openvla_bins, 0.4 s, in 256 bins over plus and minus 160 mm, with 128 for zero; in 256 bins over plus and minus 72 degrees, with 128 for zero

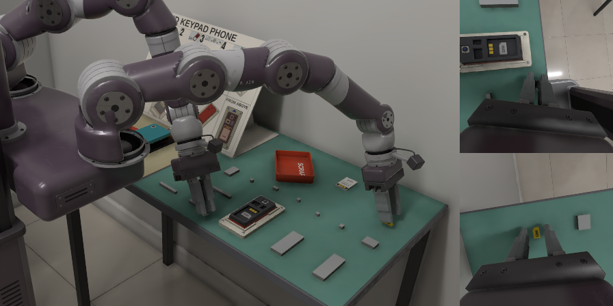R 363 136 1191, 22 94 25, -65 33 -68, 33. L -54 122 1176, 23 97 5, -85 23 -48, 13. Base. Camera 715, 4 -87 -49

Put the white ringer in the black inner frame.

128 128 128 128 128 128 90 184 103 129 129 114 120 32 128 128 128
